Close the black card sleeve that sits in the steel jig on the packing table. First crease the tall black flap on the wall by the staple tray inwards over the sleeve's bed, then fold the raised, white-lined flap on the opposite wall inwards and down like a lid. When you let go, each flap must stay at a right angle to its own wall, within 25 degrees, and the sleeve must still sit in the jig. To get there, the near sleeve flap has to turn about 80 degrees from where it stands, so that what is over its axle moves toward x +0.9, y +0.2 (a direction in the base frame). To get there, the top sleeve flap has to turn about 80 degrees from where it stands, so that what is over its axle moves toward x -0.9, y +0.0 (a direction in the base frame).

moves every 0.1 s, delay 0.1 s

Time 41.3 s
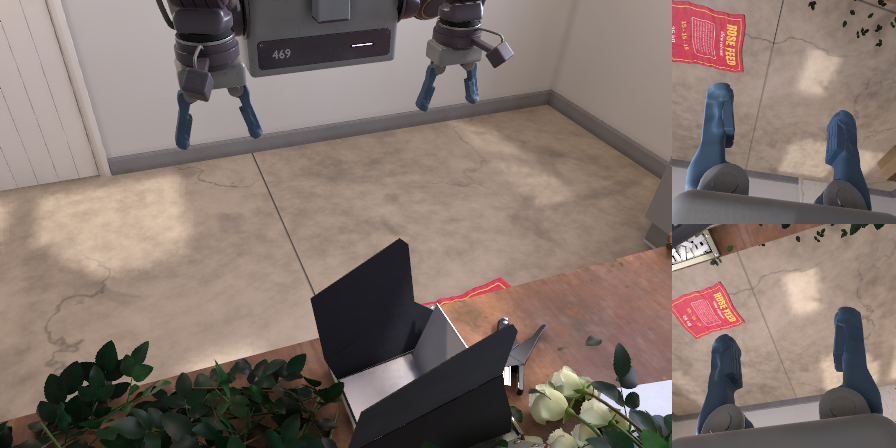C537 R464579397500600500406500467072e443513459 L544591449500600500406500467072e566513501

hold
B505500500
B518500500
B535500500
B547500500
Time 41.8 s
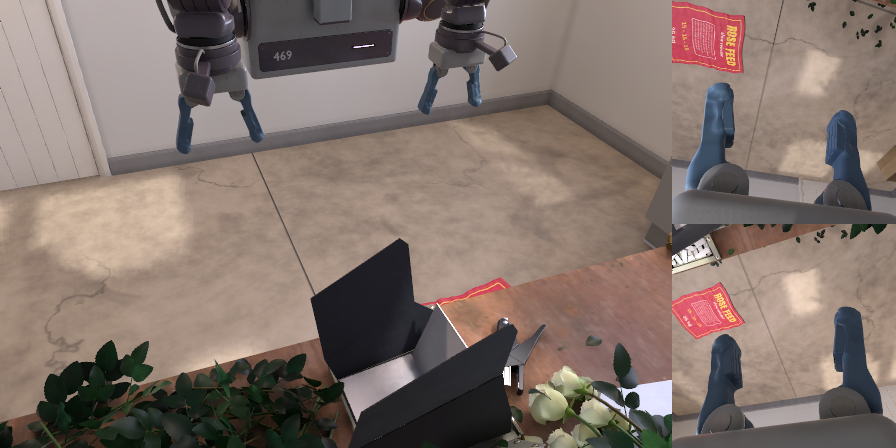C537 R466579391500600500406500467072e446513452 L546591443500600500406500467072e568513495

B551500500
B546500500
B534500500
B517500500
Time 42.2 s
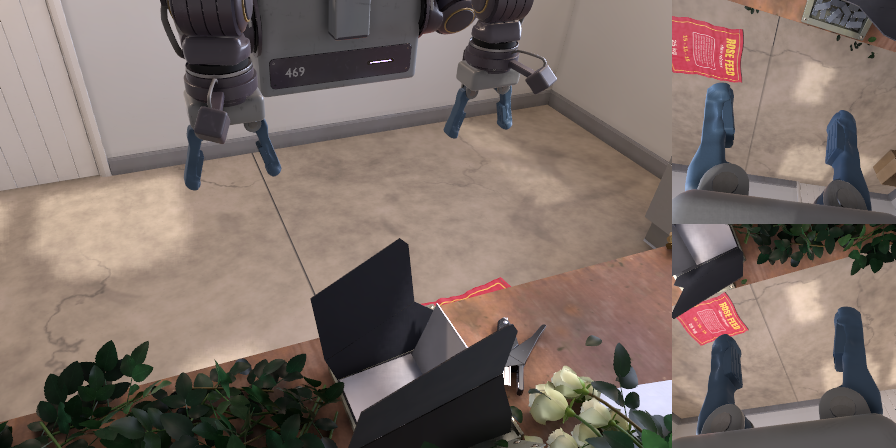C537 R473579372500600500406500467072e452513434 L553590424500600500406500467072e574513477

hold
hold
hold
hold
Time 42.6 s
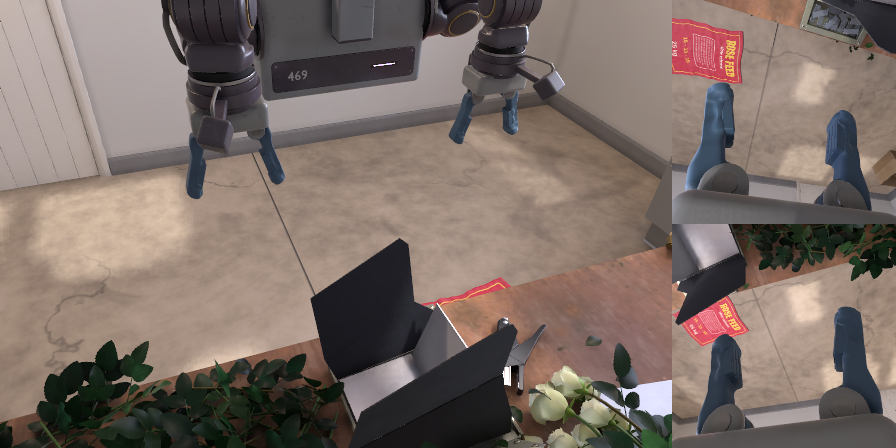C537 R473579372500600500406500467072e452513433 L553591423500600500406500467072e575513476

hold
R505510508498500497460
R511520516496501494460
R518532526493501491460
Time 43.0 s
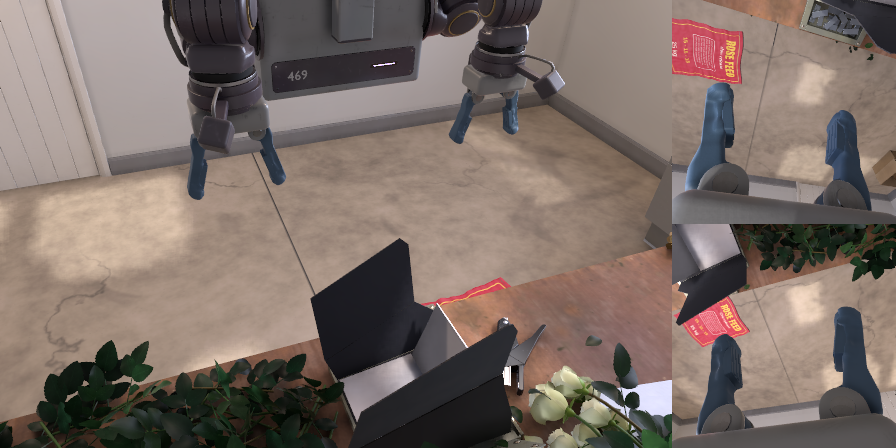C537 R474581374502600499406502467072e450512434 L553591423500600500406500467072e575513476

R523539533491501489500
R526544537491501488460
R528547539491501487460
R528548539492501488460
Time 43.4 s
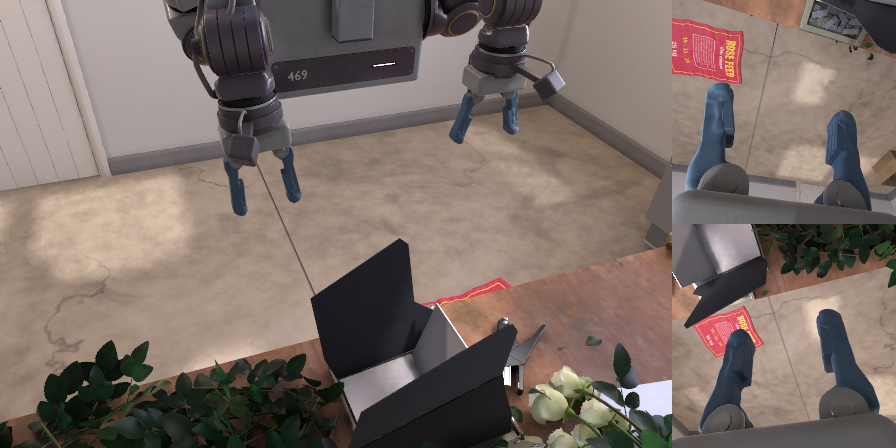C537 R482595384513598489406509468040e441512435 L553591423500600500406500467072e575513476

R528549537492501488460
R528551535493501489500
R528553532494501491500
R527556527495501493500
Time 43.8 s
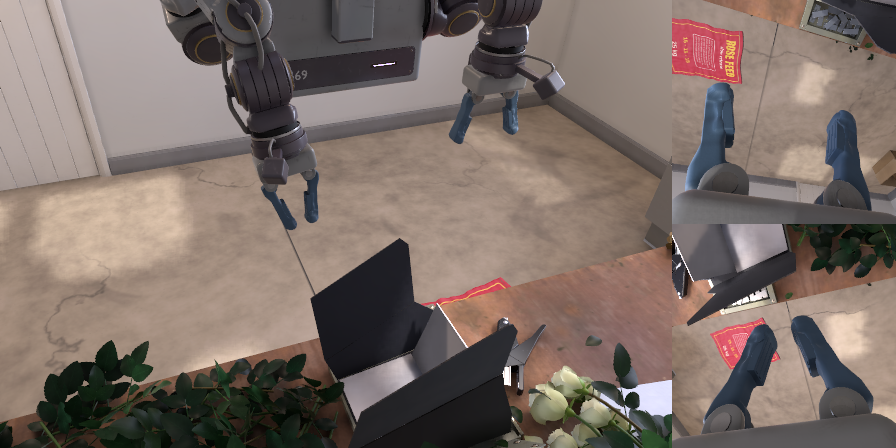C537 R491611395524595480407517468004e441515430 L553591423500600500406500467072e575513476

R527557521496500495500
R526557510498500496500
R526553500
R524544488
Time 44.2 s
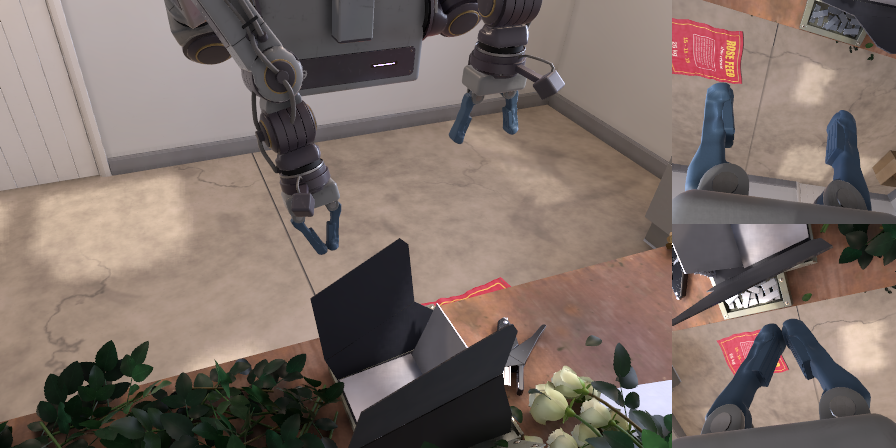C537 R499629400528593477408520468000e453525419 L553591423500600500406500467072e575513476

R523533480
R522521474
R521511470
R519504468
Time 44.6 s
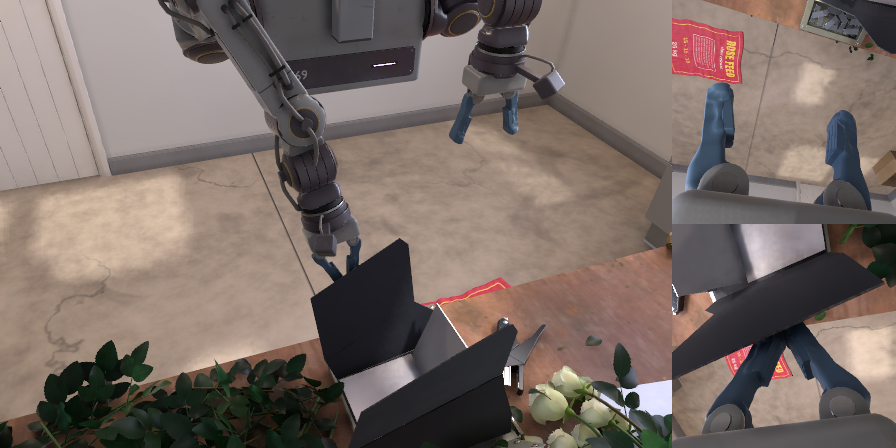C537 R506637393529593478408521468000e460534414 L553591423500600500406500467072e575513476

R518501466
R518501465
R519504466
R520509468
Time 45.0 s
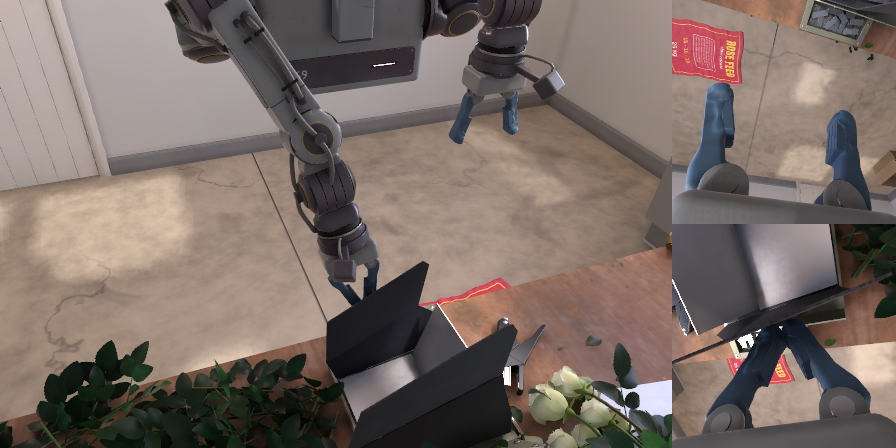C537 R512638382529593478408521468000e464538412 L553591423500600500406500467072e575513476

R520514470
R520518473
R518521476
R517523481
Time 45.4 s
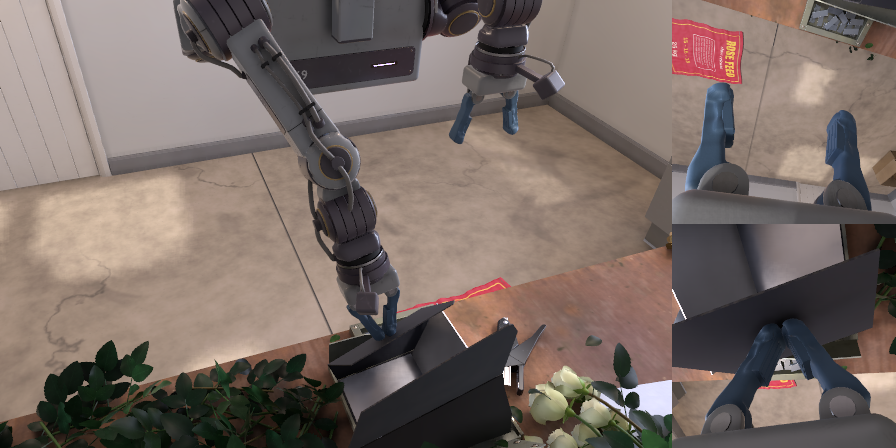C537 R519643373529593478408521468000e470547411 L553591423500600500406500467072e575513476

R515525486
R512524490
R510521493
R506514495
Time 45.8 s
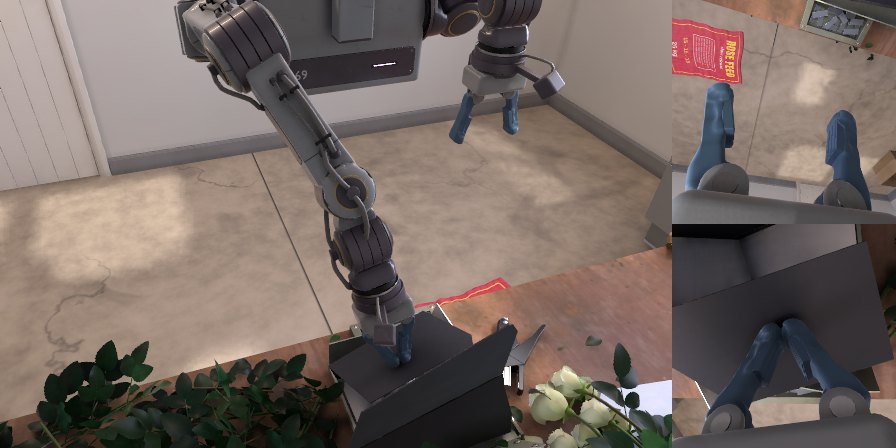C537 R523651369529593478408521468000e474556410 L553591423500600500406500467072e575513476

hold
hold
hold
hold
R500487498497501499500
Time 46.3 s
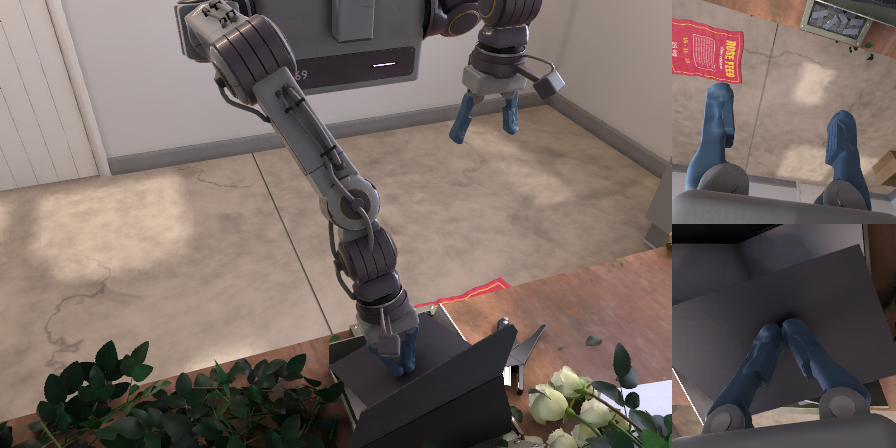C537 R524652368529593477408521468000e475558410 L553591423500600500406500467072e575513476

R499472495494501498500
R496456490491502497500
R491447485490502497500
R487442480489503497500
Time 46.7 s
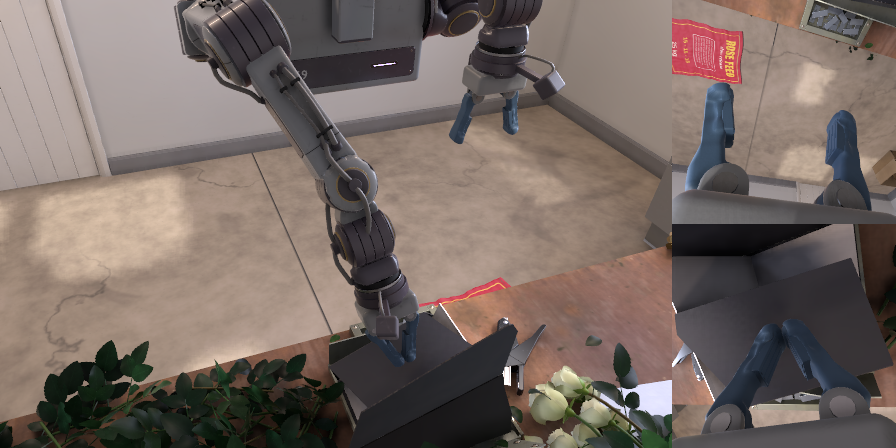C537 R523641366531590470408521468000e472549411 L553591423500600500406500467072e575513476

R484441475489503496500
R484442469489503496500
R485445463489502496500
R492453454487503496500
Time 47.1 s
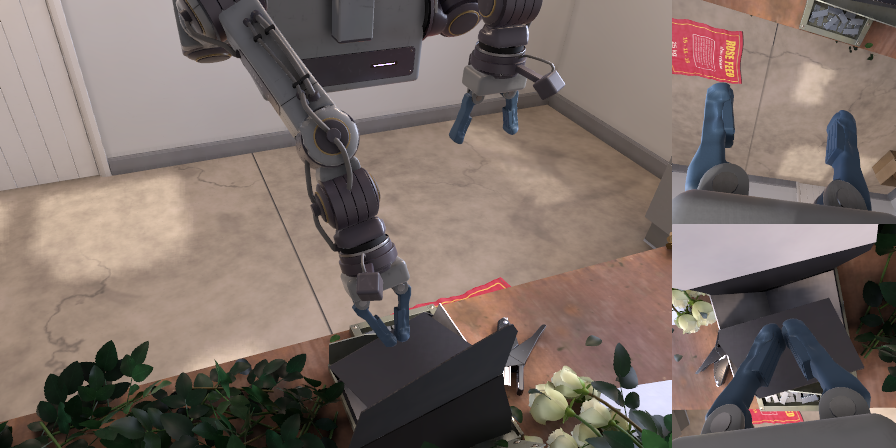C537 R518623357534584458408521468000e465538413 L553591423500600500406500467072e575513476

R500463448486503495500
R509478445488503496500
R515493447491502497500
R518508455
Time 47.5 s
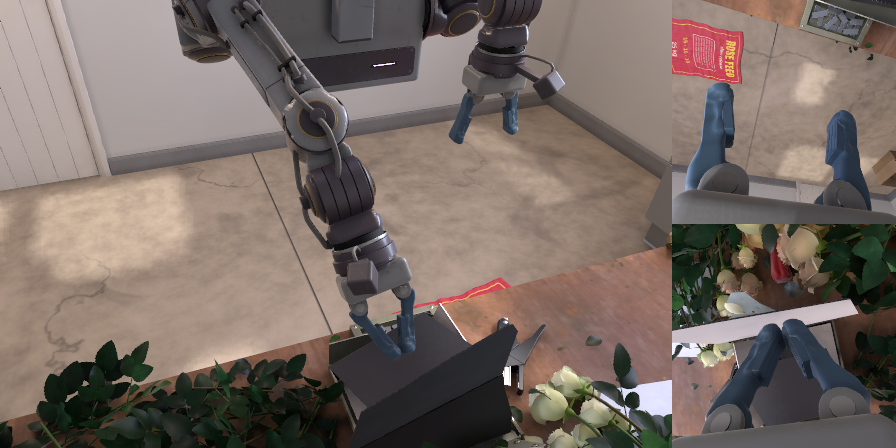C537 R519614340536577447408521468000e467541412 L553591423500600500406500467072e575513476

R520520465
R518528480
R514531493
R508528508501500500500
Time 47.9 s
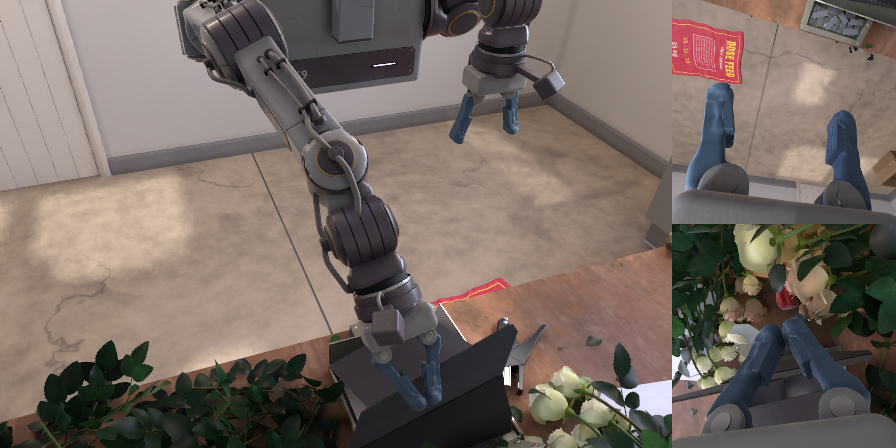C537 R525621332536575445408521468000e474556410 L553591423500600500406500467072e575513476

R501522519503499501500
R496514528505499502500
R491507533507498503500
R489504536509498503500
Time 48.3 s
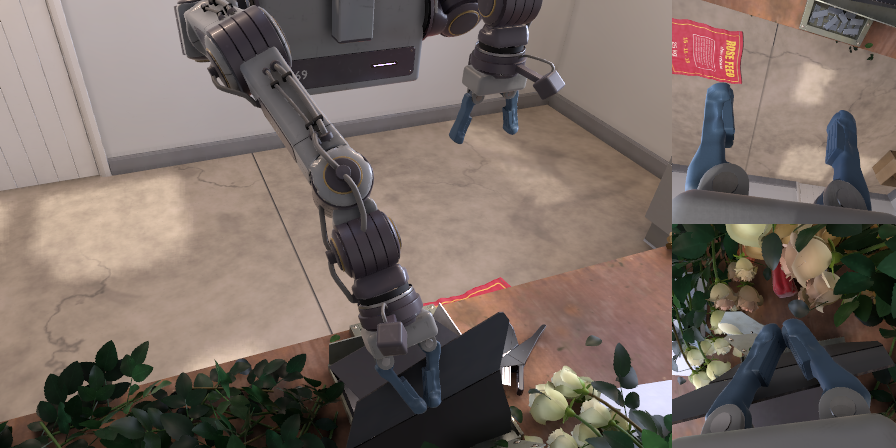C537 R524626339535578449408521468000e473553410 L553591423500600500406500467072e575513476

R488504537511497504500
R489508538514497504500
R491512538515497505500
R494518536516497505500
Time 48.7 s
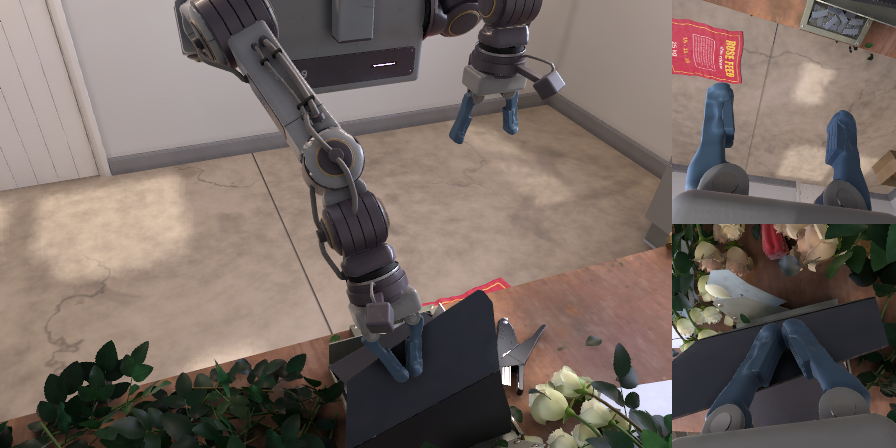C537 R521628350533585460408521468000e469546411 L553591423500600500406500467072e575513476

R496523533515497505500
R499526528511497504500
R501527523507498503500
R503526518
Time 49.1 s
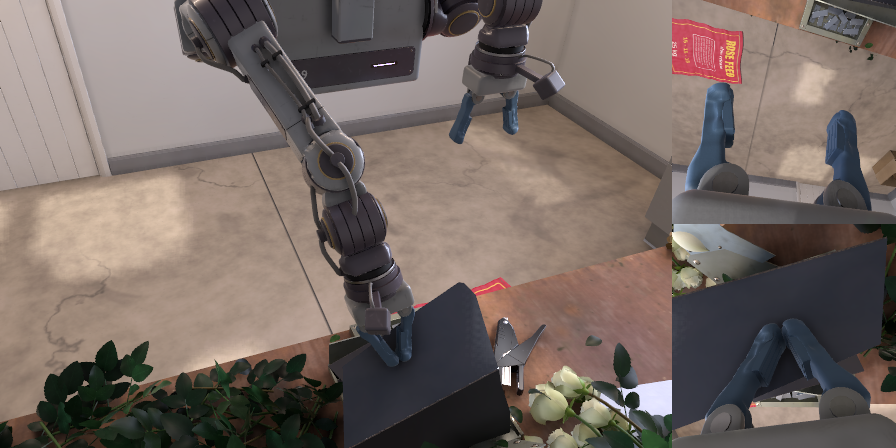C537 R520636360530591472408521468000e470548411 L553591423500600500406500467072e575513476

R504522513
R503515507
hold
R500503501
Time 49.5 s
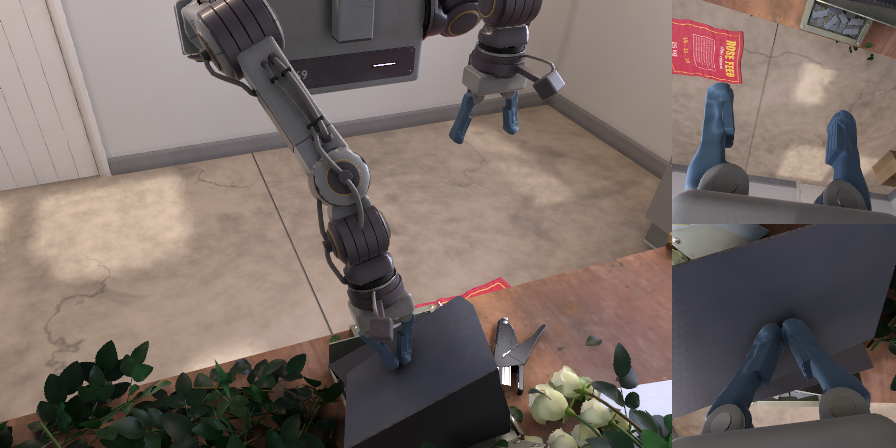C537 R521641363530592474408521468000e472551410 L553591423500600500406500467072e575513476

hold
hold
hold
R497487503500500500540
R494474506500500500540e487477503
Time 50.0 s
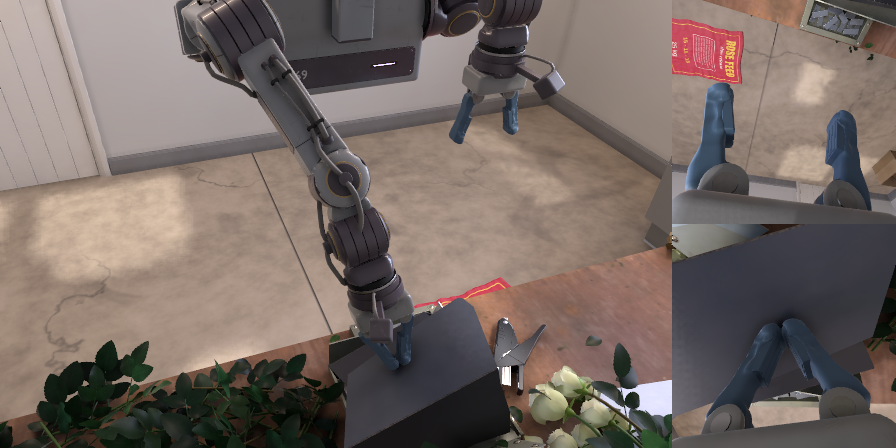C537 R521642363530592474408521468000e471550410 L553591423500600500406500467072e575513476

R490459513501500500540
R488451519501500501540
R487448528503500503540
R487448534504499506540
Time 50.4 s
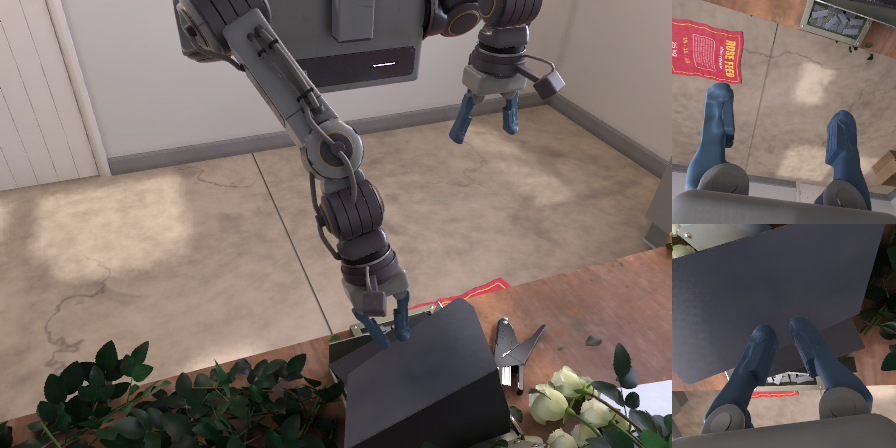C537 R518629367530592474408521468018e465537413 L553591423500600500406500467072e575513476

R486450539506499508540
R486452541506498510540
R488459537506499510500
R490468530506499508500
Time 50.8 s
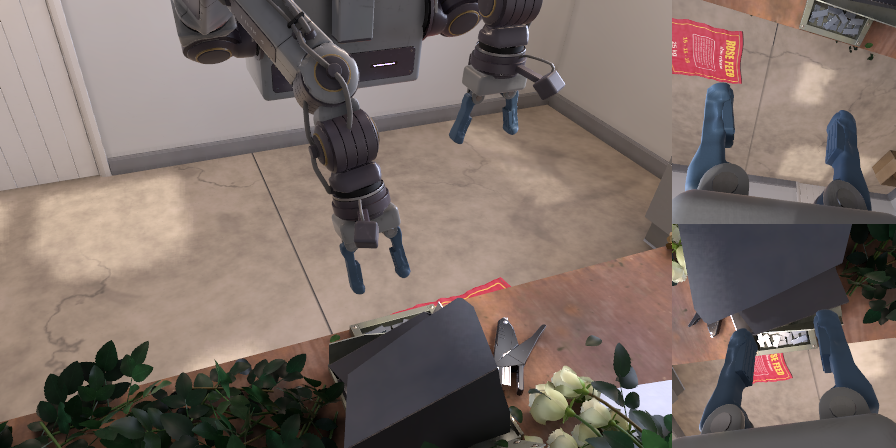C537 R513613379522595479407515467054e462523422 L553591423500600500406500467072e575513476

R494481520505499506500
hold
R499496504
hold
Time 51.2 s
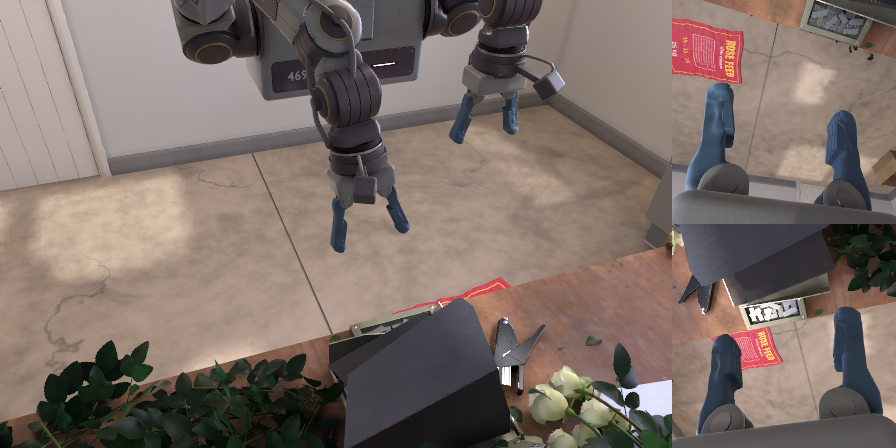C537 R511607385517597483406511467072e461520426 L553591423500600500406500467072e575513476

R500499500500500500500
hold
hold
hold
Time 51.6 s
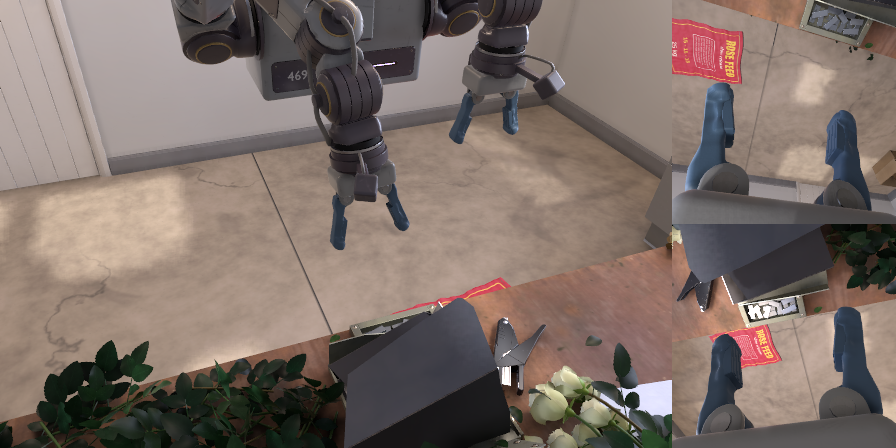C537 R511607385516597484406510467072e461519426 L553591423500600500406500467072e575513476

hold
hold
hold
hold
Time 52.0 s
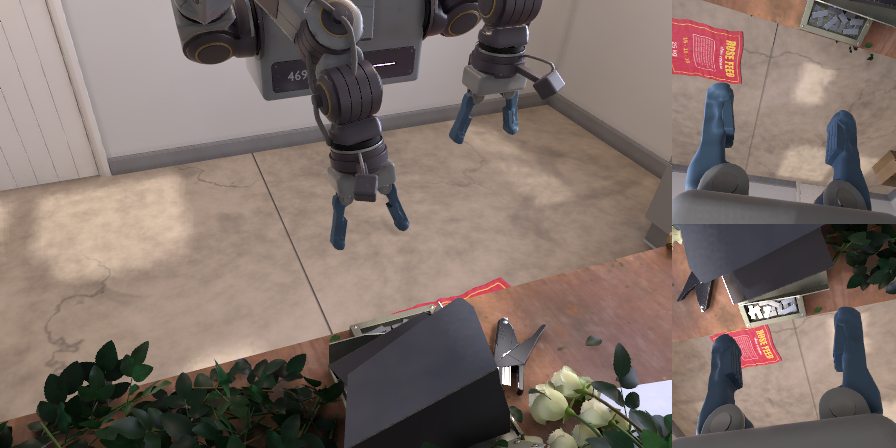C537 R511607385517597484406510467072e461519426 L553591423500600500406500467072e575513476

hold
hold
hold
hold
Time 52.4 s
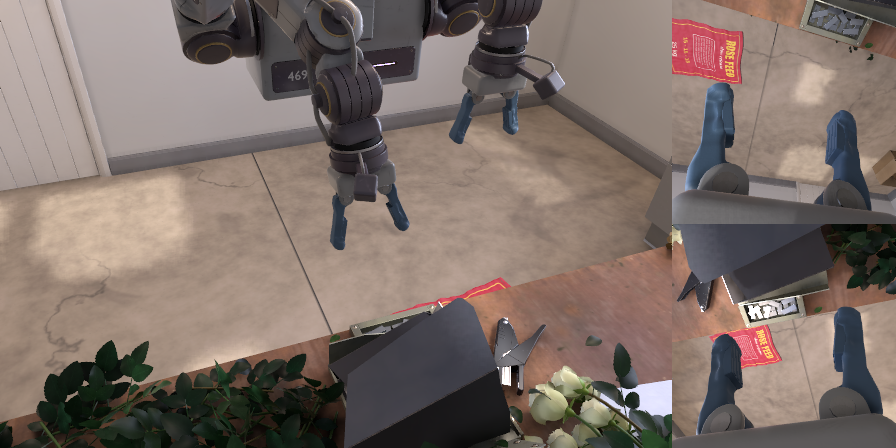C537 R511607385517597484406510467072e461519426 L553591423500600500406500467072e575513476

done
